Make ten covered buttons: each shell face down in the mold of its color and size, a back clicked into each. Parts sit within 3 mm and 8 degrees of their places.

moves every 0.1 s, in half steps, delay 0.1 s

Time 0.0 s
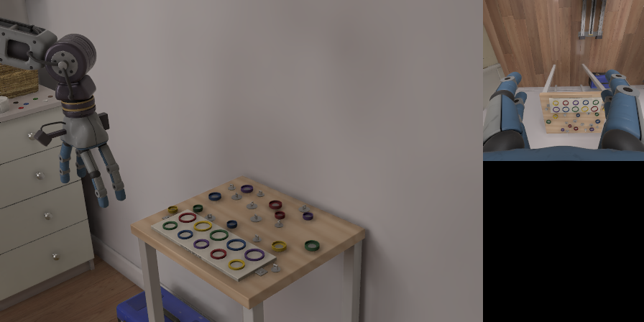C524 R424629514499600500432500573126t518426647i518574647m482574647r482426647e331548518

hold
B503500500
B512500500
B524500500
B536500500
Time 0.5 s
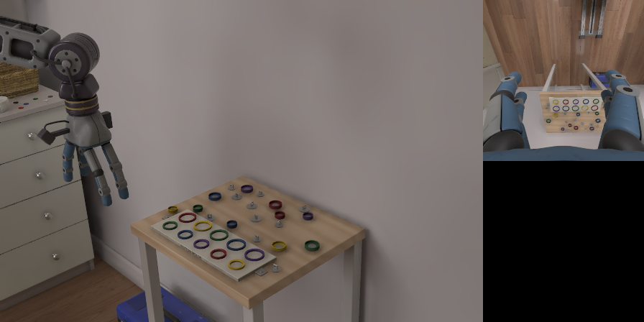C524 R426629516500600500432500573126t518426647i518574647m482574647r482426647e333547519

B545500499
B553500499
B559500499
B564500500
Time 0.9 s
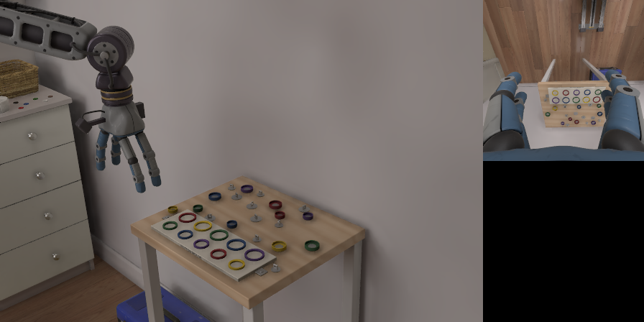C524 R441629530500600500432500573126t518426647i518574647m482574647r482426647e347548532

B565500499
B564500499
B561500499
B556500500
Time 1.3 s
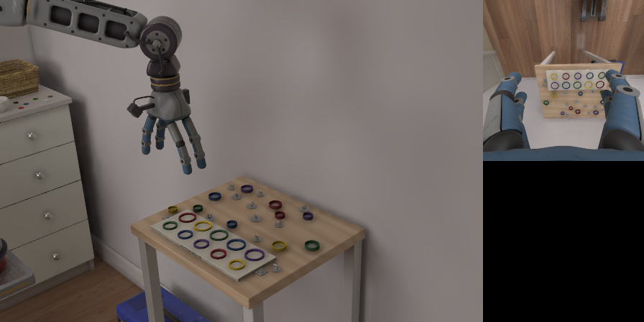C524 R462629549499600500432500574126t518426647i518574647m482574647r482426647e367548551

B549500500
B541500500
B531500499
B519500499
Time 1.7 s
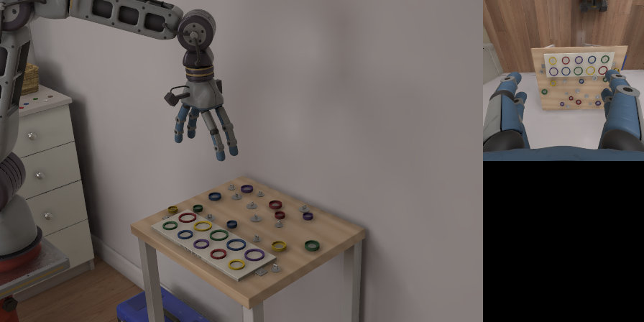C524 R478629563499600500432500574126t518426647i518574647m482574647r482426647e384548566

hold
hold
hold
hold
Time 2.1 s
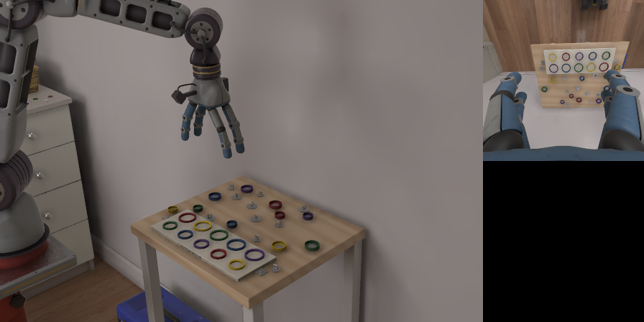C524 R480629564499600500432500574126t518426647i518574647m482574647r482426647e387548569

hold
R515512503t500502500i500499500m500499500r500501500
R534524505t500505500i500495500m500495500r500505500
R553540507t500508500i500492500m500492500r500508500
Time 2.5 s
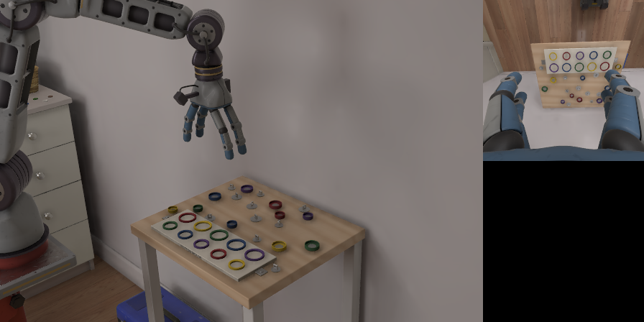C524 R482630565499600500432500574126t518427647i518573647m482573647r482427647e389548569

R564548508t500510500i500490500m500490500r500510500
R575562511t500510500i500490500m500490500r500510500
R580566511t500508500i500490500m500490500r500510500
R582572512t500506500i500489500m500489500r500511500
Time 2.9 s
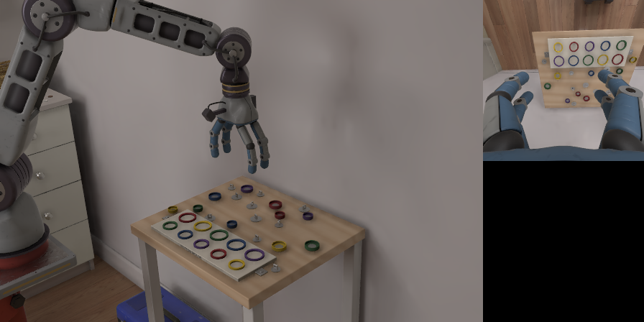C524 R497642567499600500432500574105t518440647i518560647m482560647r482440647e403554569

R580574511t500505500i500489500m500489500r500511500
R578576512t500505500i500489500m500489500r500511500
R575578511t500507500i500489500m500489500r500511500
R570584509t500508500i500489500m500489500r500511500
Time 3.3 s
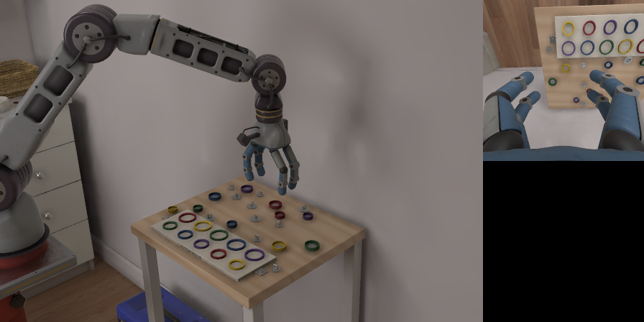C524 R514658569499600500432500574085t518447647i518547647m482547647r482453647e422567570

R564588508t500508500i500496500m500496500r500504500
R558590508501500497500t500508500i500496500m500496500r500504500
R551594508t500508500i500497500m500497500r500503500
R539594505t500501500i500493499m500493499r500507499
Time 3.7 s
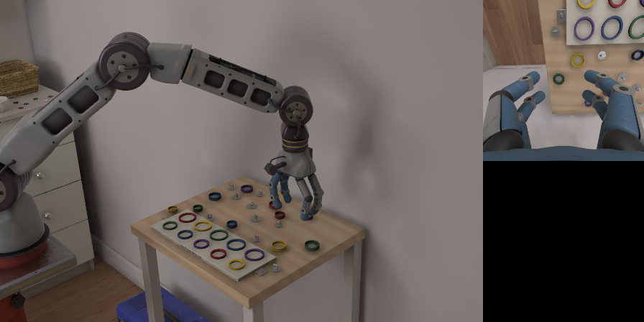C524 R528678571499600500432500574067t518457647i518540647m482540647r482460647e437582571

R527592504t500513498i500475495m500475495r500525495
R515576503t500502500i500499500m500499500r500501500
R507558501t500502500i500506501m500506501r500494501
R503530501
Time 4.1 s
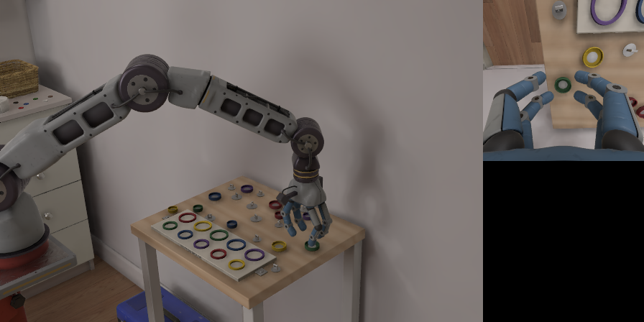C524 R533696572500600500432500574048t518465646i518528646m482528646r482472646e446595571

R500510500t500499500
hold
hold
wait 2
R503522501t500504500i500496500m500496500r500504500
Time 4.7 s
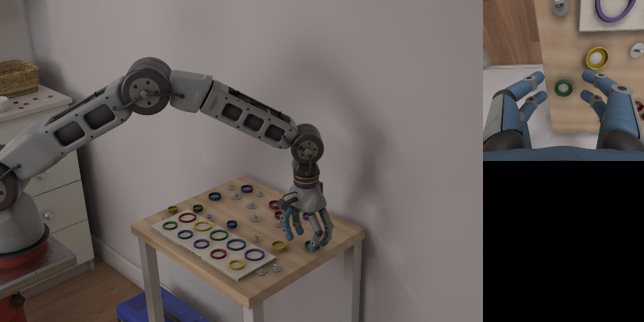C524 R533698572500600500432500574058t518463647i518537647m482537647r482463647e447597571

R503540501t500507500i500493500m500493500r500507500
R501532502t500510500i500490500m500490500r500510500
R500510500t500511500i500489500m500489500r500511500
Rt500503499i500496499m500496499r500504499
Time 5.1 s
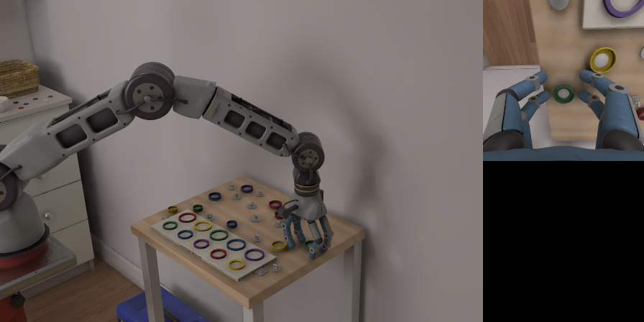C524 R533704572500600500432500574046t518469647i518531647m482531647r482469647e448600571

Rt500505499i500493498m500493498r500507498
Rt500503500i500498500m500497500r500503500
Rt500501500i500498500m500498500r500502500
Rt500501499i500496499m500495499r500505499
